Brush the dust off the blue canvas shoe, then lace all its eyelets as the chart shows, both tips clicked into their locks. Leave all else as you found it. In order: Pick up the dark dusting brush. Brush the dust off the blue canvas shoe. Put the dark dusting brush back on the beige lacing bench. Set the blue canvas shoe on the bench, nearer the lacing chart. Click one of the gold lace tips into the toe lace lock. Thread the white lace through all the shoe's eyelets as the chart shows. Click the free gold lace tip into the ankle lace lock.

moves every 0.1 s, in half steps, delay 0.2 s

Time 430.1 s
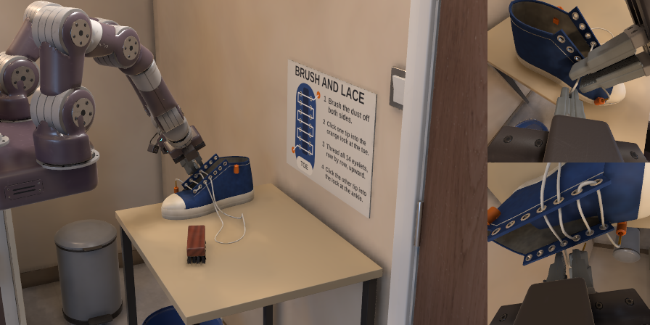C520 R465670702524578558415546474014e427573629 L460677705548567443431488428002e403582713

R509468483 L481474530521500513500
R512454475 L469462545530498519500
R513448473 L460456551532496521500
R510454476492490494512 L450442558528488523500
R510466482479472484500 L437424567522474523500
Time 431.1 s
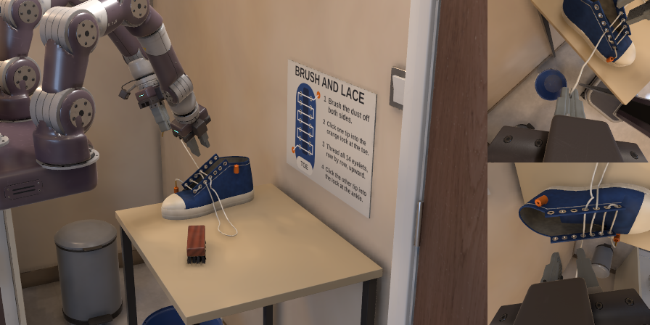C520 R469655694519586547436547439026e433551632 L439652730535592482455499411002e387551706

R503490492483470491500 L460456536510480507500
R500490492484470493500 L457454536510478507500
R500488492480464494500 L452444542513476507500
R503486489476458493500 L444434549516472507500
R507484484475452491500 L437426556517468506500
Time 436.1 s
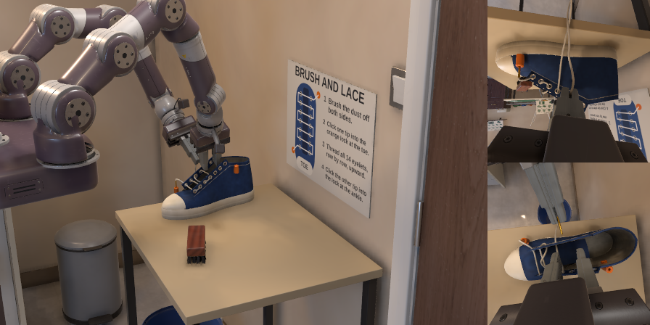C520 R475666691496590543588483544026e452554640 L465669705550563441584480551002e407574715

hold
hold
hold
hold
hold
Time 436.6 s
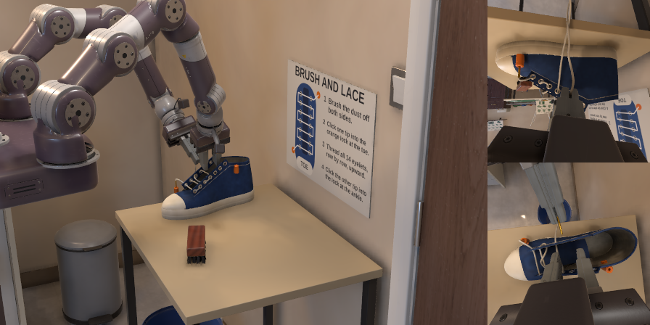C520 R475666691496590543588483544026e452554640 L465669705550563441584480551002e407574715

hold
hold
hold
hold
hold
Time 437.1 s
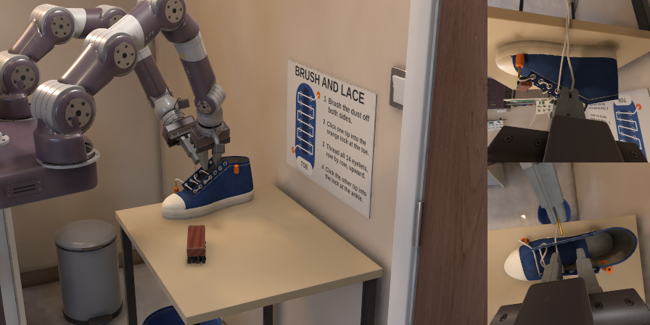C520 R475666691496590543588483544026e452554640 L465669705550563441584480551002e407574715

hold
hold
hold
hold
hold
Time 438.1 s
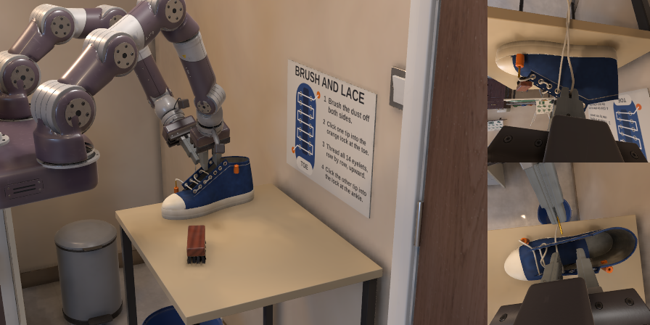C520 R475666691496590543588483544026e452554640 L465669705550563441584480551002e407574715

hold
hold
hold
hold
hold
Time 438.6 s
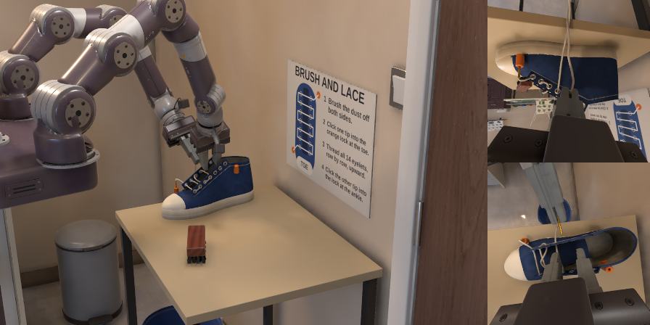C520 R475666691496590543588483544026e452554640 L465669705550563441584480551002e407574715

hold
hold
hold
hold
hold
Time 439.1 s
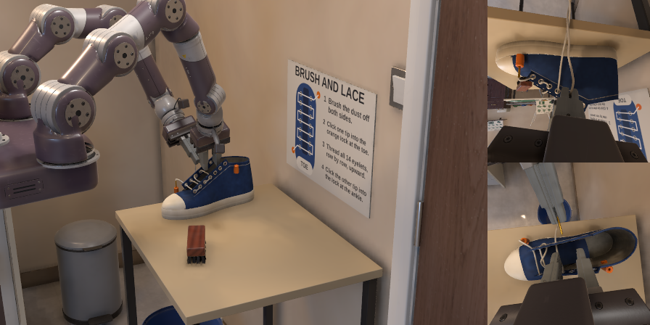C520 R475666691496590543588483544026e452554640 L465669705550563441584480551002e407574715

hold
hold
hold
hold
hold
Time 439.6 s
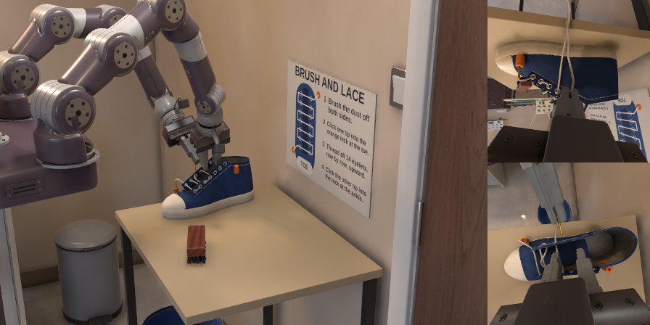C520 R475666691496590543588483544026e452554640 L465669705550563441584480551002e407574715

hold
hold
hold
hold
hold
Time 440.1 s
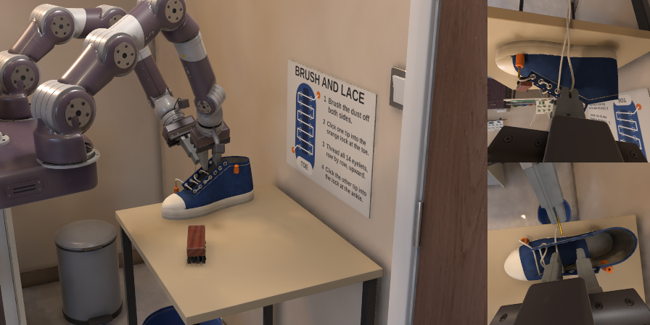C520 R475666691496590543588483544026e452554640 L465669705550563441584480551002e407574715

hold
hold
hold
hold
hold
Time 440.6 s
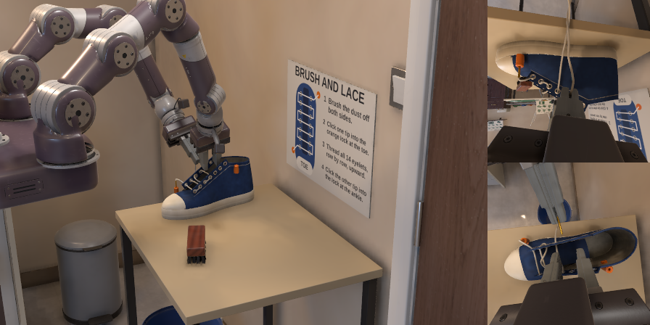C520 R475666691496590543588483544026e452554640 L465669705550563441584480551002e407574715

L501510496
L504520493
R500500497 L504516490
L504506490
R497500497 L503502489
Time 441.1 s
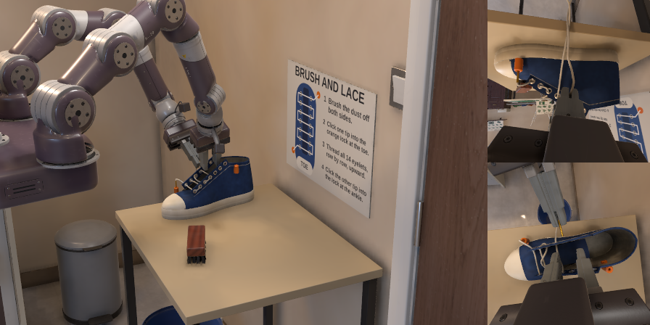C520 R475666691496590543588483544026e452554640 L466672704550563441584480551002e408576715

R497500497 L503500489
L504498487
L507498487
L507498487
R499500499 L506498486
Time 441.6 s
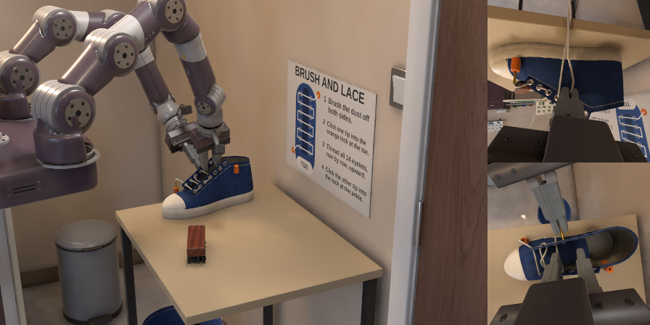C520 R475667691496590543588483544026e452555640 L467673701550563441584480551002e410577714

L503498489
hold
hold
hold
hold
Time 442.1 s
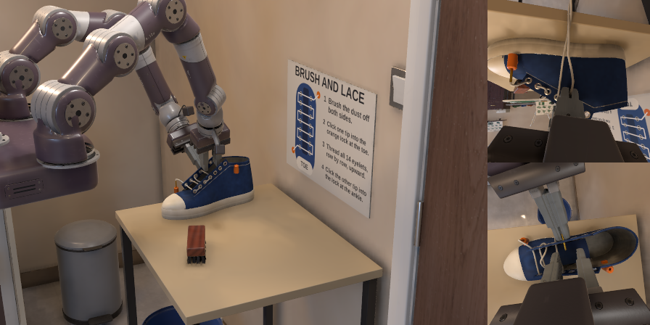C520 R475667691496590543588483544026e452555640 L469673699550564441584480551002e411577712

hold
hold
hold
hold
hold
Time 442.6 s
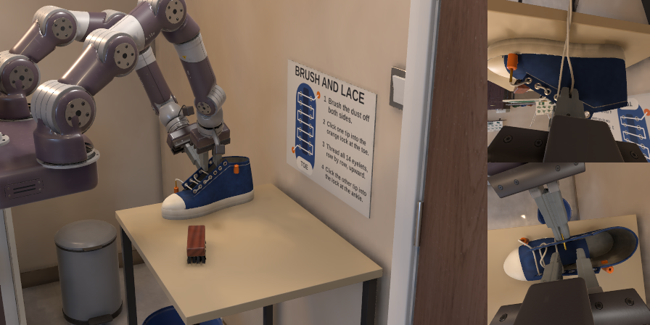C520 R475667691496590543588483544026e452555640 L469673699550564441584480551002e411577712

hold
hold
hold
hold
hold
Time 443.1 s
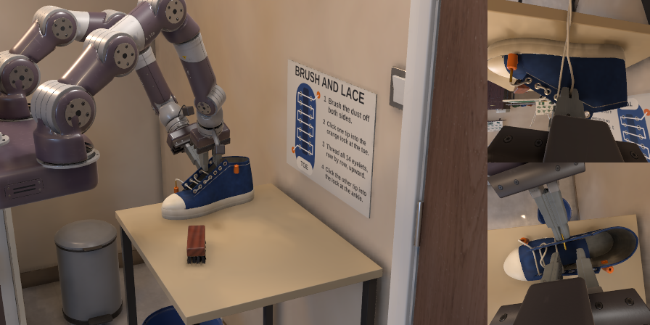C520 R475667691496590543588483544026e452555640 L469673699550564441584480551002e411577712

R500500497500500500484
hold
R499498499
hold
R497502500503496500500
R494512506507490501500
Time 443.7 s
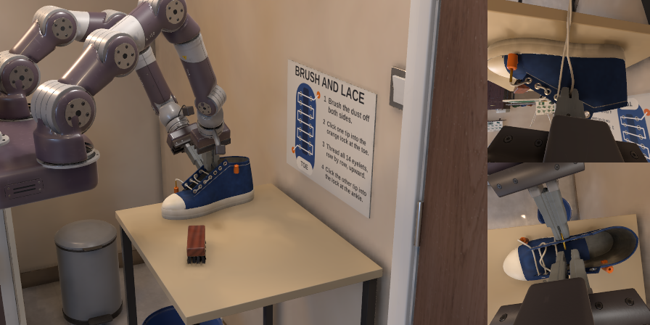C520 R475667691496590543588483544010e452555640 L469673699550564441584480551002e411577712

R493520510511486503500
R493520510510488501500
R493514507507494501500
hold
R497500497
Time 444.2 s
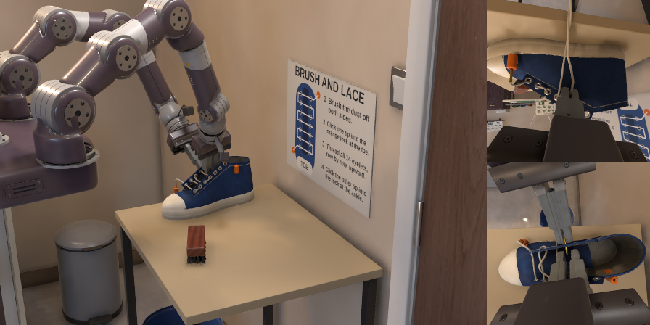C520 R474671693491587548584481551010e454559641 L469673699550564442584480551002e411577712

hold
hold
R499498499500500500490
hold
hold
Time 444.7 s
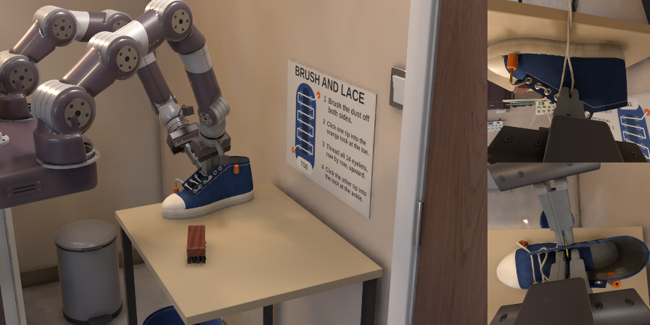C520 R474672693490587549584481551010e455560641 L469673699550564441584480551002e411577712

hold
hold
hold
hold
hold
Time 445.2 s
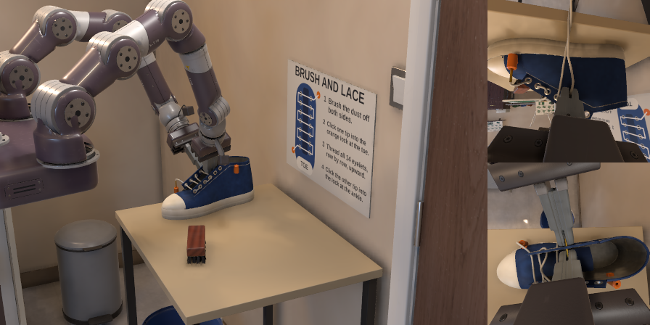C520 R474672693490587549584481551002e455560641 L469673699551563442584480551002e411577712

L499498499500500500510
hold
hold
hold
R499498496494500497500 L497496500
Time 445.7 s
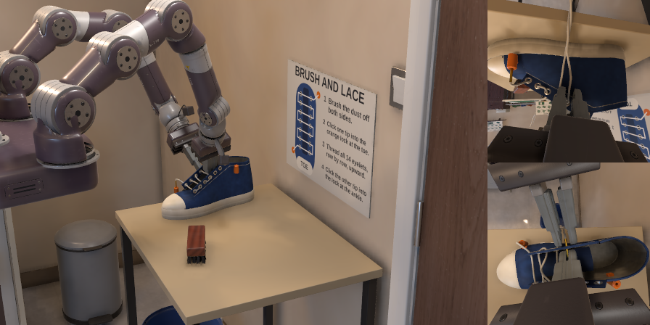C520 R474671693490587549584481551002e455560641 L469673699550563441584480551012e411577712

R501494490480500489500 L496488504
R504490487468500481500 L494480506499500501500
R506488489465500479500 L494478503499498507500
R507490490468500479500 L496478499500496514500
R507490490473502481500 L497476497500496517500
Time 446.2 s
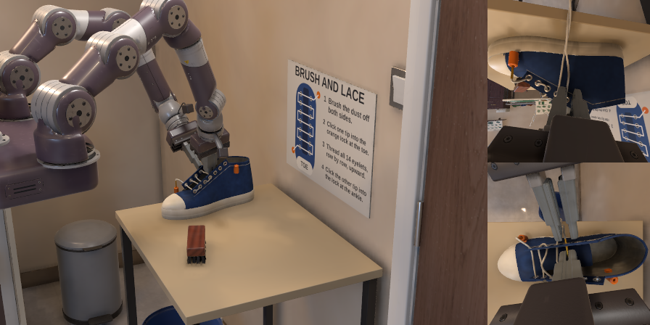C520 R474671692496593537583482553002e451558643 L468671700550563441584481551012e410575713

R504490490476502484500 L499474496500498517500
R503488492476500484500 L496474496500498517500
R504488493479500484500 L497474497501496516500
R503488494487500490500 L500480494501498510500
R501486496 L503486492
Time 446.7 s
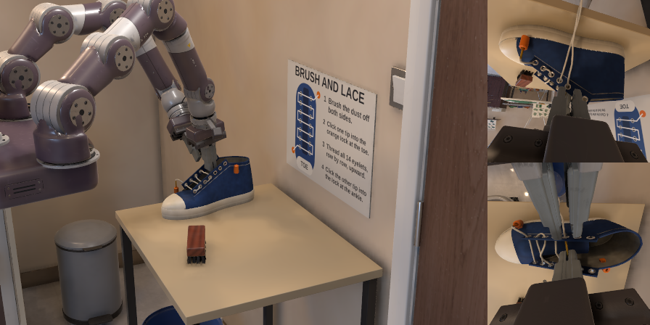C520 R476668690512598513580483558002e444556648 L467665700542570443584493554012e410568710

R501484496 L503490492
R501486496501500501500 L503492492501500501500
R497490497515500510500 L503494492515500513500
R496492499531500520500 L501496490531502523500
R499494496537500523500 L503496489538502527500
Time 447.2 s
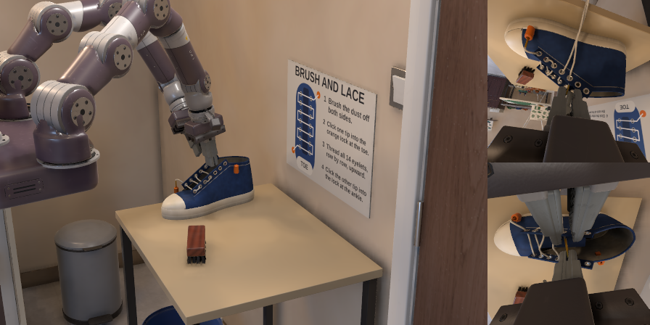C520 R476665689516598508579483558002e442554648 L468661699539573444584497555012e410564708

R501494496537500523500 L506496489538502527500
R501494499539500523500 L504498490539502529500
R499494501539500523500 L503498492538502527500
R500492503528500514500 L501498496525500517500
R501494501 L500498497511500506500
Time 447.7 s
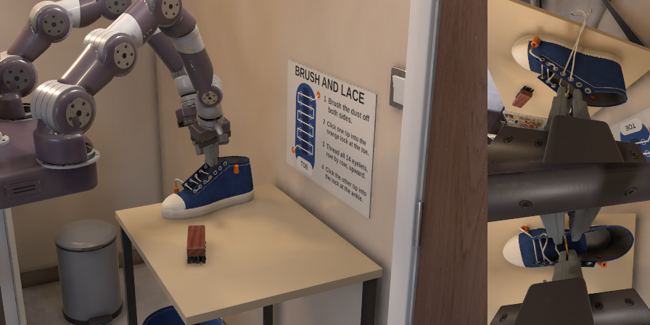C520 R476664688497593537583482553002e451552639 L469661697518593470585500553012e414557696

L497498500
hold
hold
hold
hold
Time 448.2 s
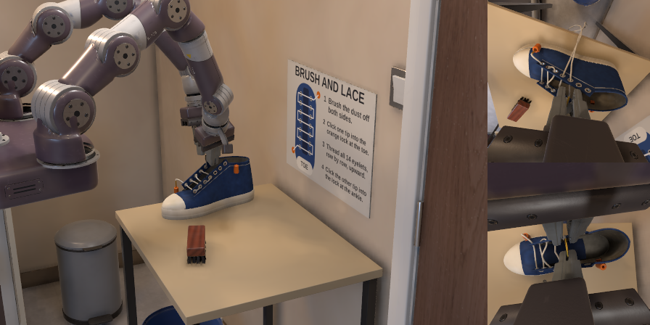C520 R476663689491587548584481551002e454554636 L470661696511597481585501552012e416556691

hold
hold
hold
hold
L501506499501502501500
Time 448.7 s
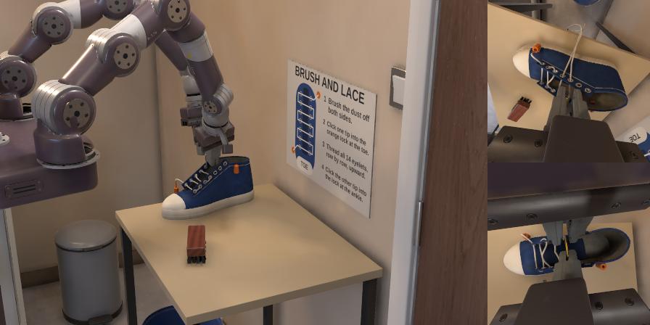C520 R476663689491587548584481551002e454554636 L470661696511597481585501552012e416556691

L503512497
L501508496
hold
hold
L497498500500500500488
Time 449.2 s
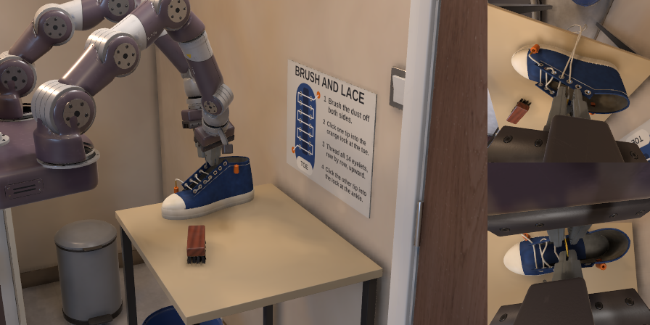C520 R477663689491587548584481551002e454554636 L470663696510598481586501551012e417558691

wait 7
L497498500
hold
hold
R499498499500500500510
R499498499500500500508
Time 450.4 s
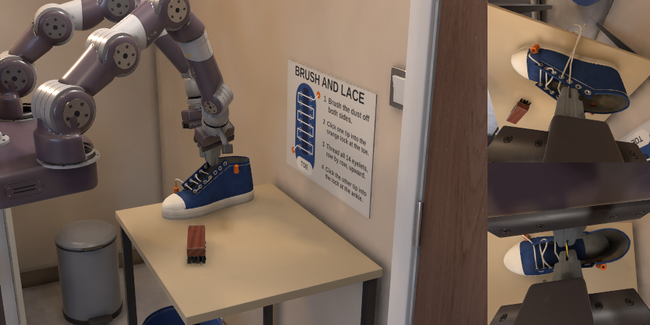C520 R476663689491587548584481551002e454554636 L470663696510598481586501552002e417558691

hold
L497498500
R501494493
R506486483
R512488472506502509516 L500500497504500501500
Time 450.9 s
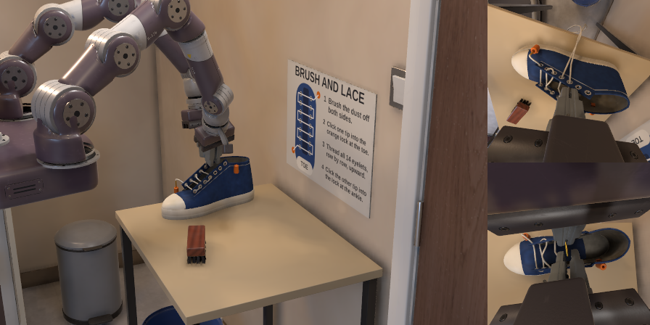C520 R477663689491587548584481551010e454554636 L470663696510598481586501552002e417558691

R517500463515504521500 L503502492511500506500
R520512461521506527500 L504504487515500510500
R517518466520506523500 L507506487517498509500
R510524479513502516500 L504506490517498509500
R503528492 L501504490518500510500
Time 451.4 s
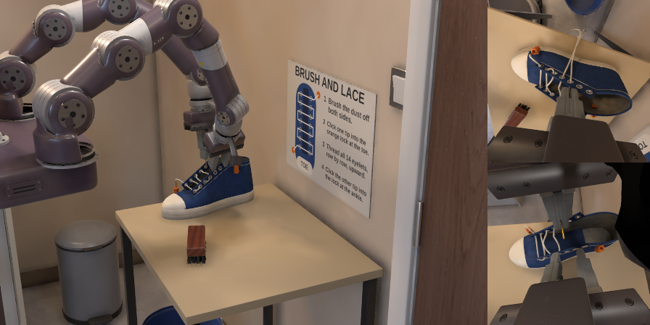C520 R481663680480579558588488546026e462556629 L471664695505599489585501552002e419558689

R496522499 L500502492514500509500
R497510500
hold
hold
hold
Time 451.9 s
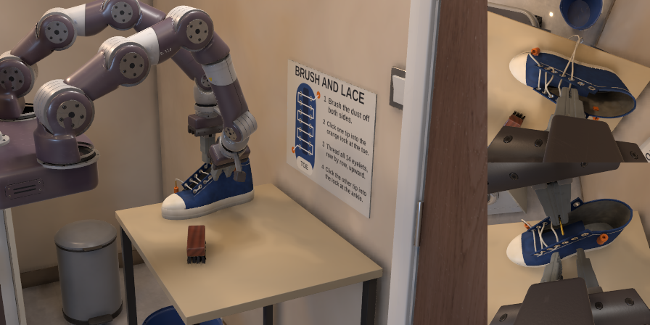C520 R482669679477576561588491546026e467563627 L472665693499600500585501553002e422561683

hold
L497506500
L497514500503500500500
L499516499
L499514499
L499508499
L499504499499500499500
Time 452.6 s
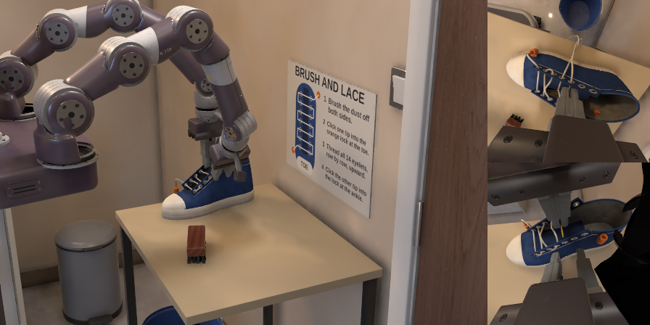C520 R482669679477576561588491546026e467563627 L472668693499600501585501553002e423562683

L499502499494500497500
L499502499493500496500
L500502494492500494500
L501502493492500494500
L501502493492500494500
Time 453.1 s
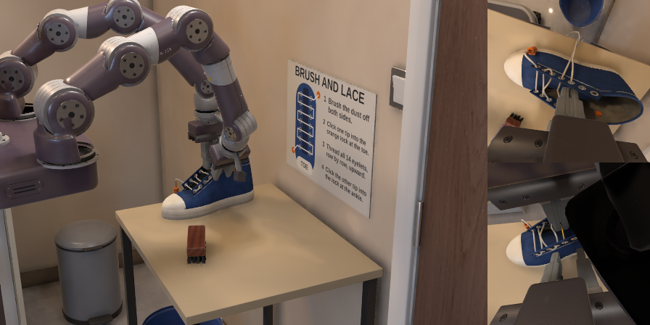C520 R482669679477576561588491546026e467563627 L472669692501600497585501552002e423563684

L503502492492500494500
L506502489492500494500
L507502487492500494500
L503500492
hold
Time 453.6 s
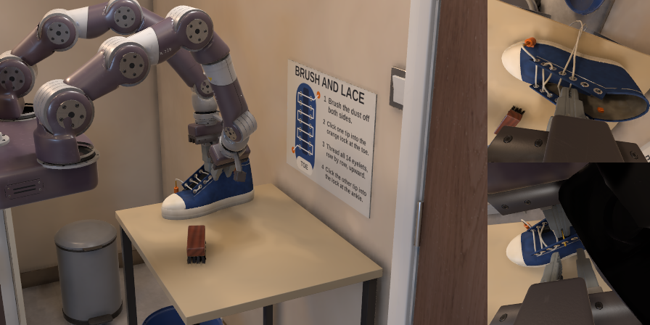C520 R482669679477576561588491546026e467563627 L474671690506599490585501552002e423564685

hold
hold
hold
hold
hold
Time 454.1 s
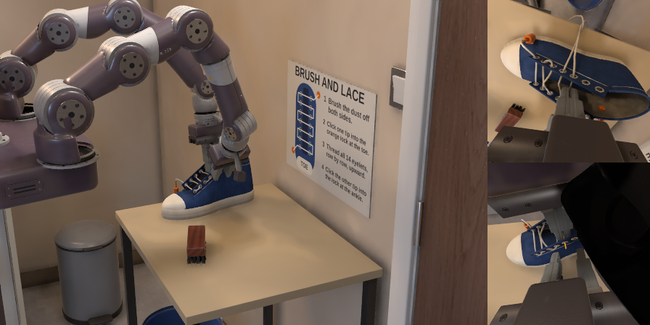C520 R482669679477576561588491546026e467563627 L474671689507599488585501552002e423564685

R493506507496494493484
R489512514490488487500
R489514514490490490500
R491512508494496494500
R494506503
R497500500
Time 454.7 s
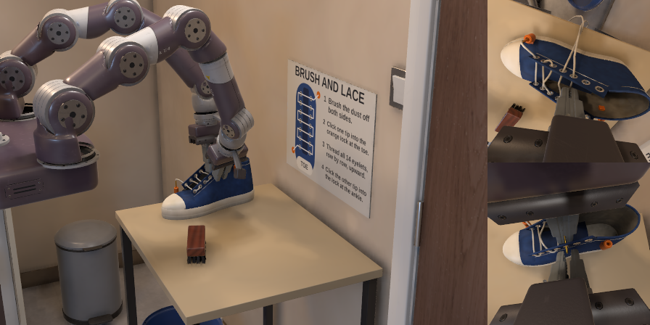C520 R481671681478580555585488551010e465563631 L474671689507599488585501552002e423564685

hold
R497498500500500500490
hold
hold
hold
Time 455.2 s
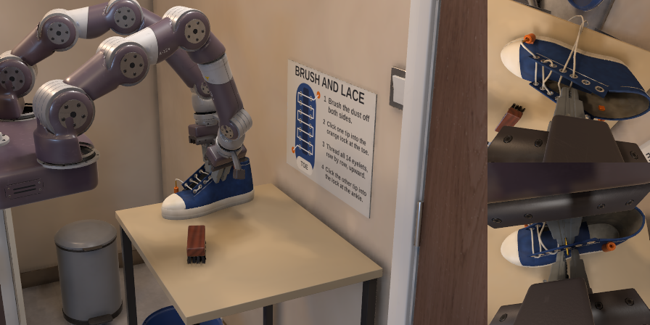C520 R480672681479581555585488552008e465564631 L474671689507599488585501552002e423564685

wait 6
L499498499500500500510
L499498499500500500508
R499498499
R500500494499500499500 L496490501
R506500489499502499500 L496478501
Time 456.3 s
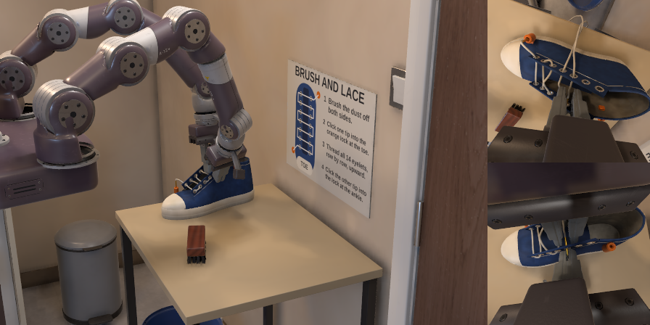C520 R480672681478581555585488552002e465564631 L474671689507599488585501552010e423564685

R507498484497502497500 L496470501
R509498483496502499500 L496470501500500500506
R509498483496502499500 L499472499497500500500
R509496480 L501476493494500497500
R512490475496500499500 L507482484492502494500
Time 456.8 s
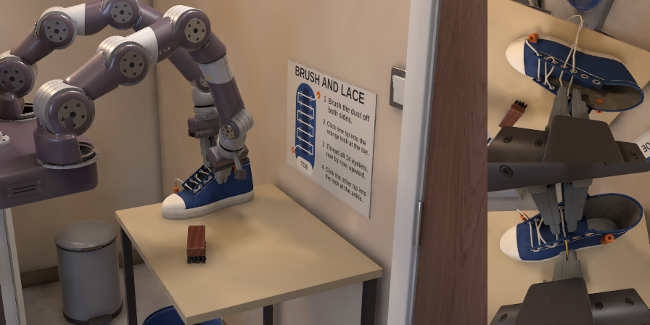C520 R482672678480582553585488551002e466563630 L474665689507599488585500552014e421560685

R516482470494500500500 L510488479487502493500
R519478468494500500500 L513492476486500491500
R517478466492500500500 L513498476485500490500
R517478466492500500500 L513504476482500490500
R519478468493500499500 L513508476480500489500
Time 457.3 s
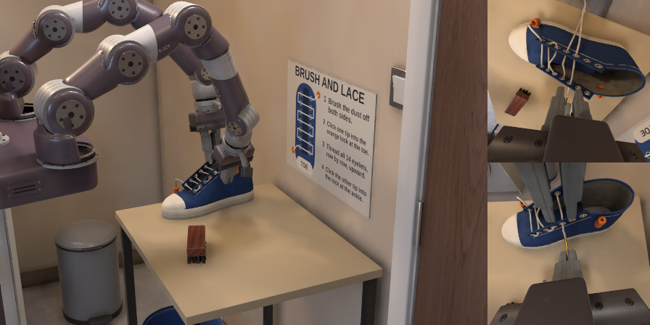C520 R487669671481584550585489551002e467560625 L477662685512597480585501552016e420559685

R517478466494500500500 L511514480483500489500
R517478466493500501500 L507518484486500491500
R511484477 L503522489492500494500
R504492490 L499526493
L500520497499500499500
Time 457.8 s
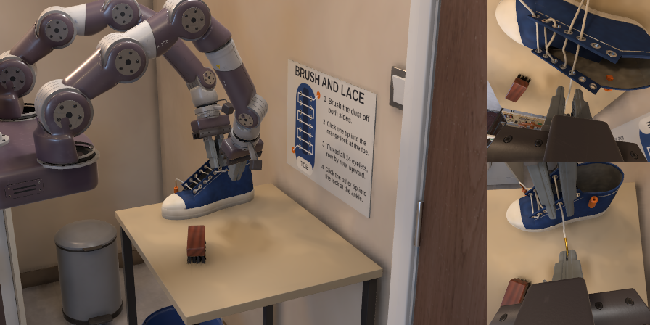C520 R492664662481587545586492551002e467556620 L480665679520592465586501552016e421563687

hold
hold
hold
hold
L497498500500500500484
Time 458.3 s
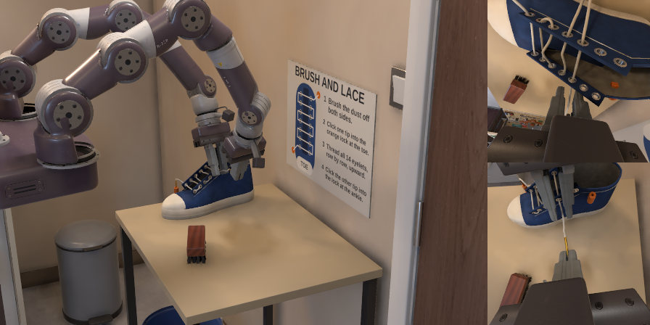C520 R493663661481588544586493551002e467555619 L481669678521591464586501552016e422566688

hold
hold
hold
hold
hold
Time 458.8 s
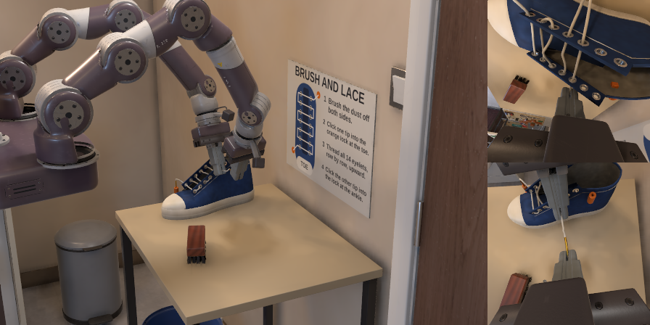C520 R493663661481588544586493551002e467555619 L481669678521591464586501552001e422566688

hold
hold
R496498501
hold
hold
